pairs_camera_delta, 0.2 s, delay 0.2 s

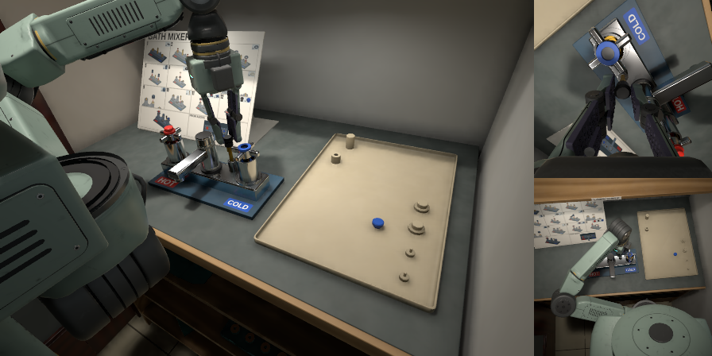R -81 -91 585, 8 80 59, -89 33 -32, 20. Base. Camera 403, -9 -80 -59

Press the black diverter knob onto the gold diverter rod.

position x=+1 y=+9 z=+6 rotation rx=-0.2 ry=+0.0 rz=+0.1 grip=-8
